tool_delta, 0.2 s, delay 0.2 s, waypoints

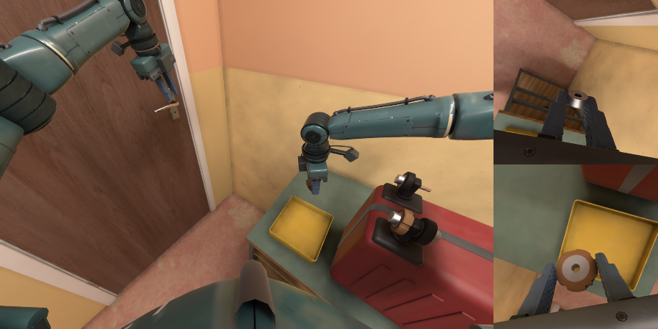R 217 391 363, 24 97 5, -14 9 -99, 48. L -244 171 552, 9 96 27, 33 -28 90, 21. Base. Head 2 41. Camera 590, 0 65 76, 100 0 0

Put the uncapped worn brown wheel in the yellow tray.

R514515600495525494490 L500500500499500500479 B500500500 E500499
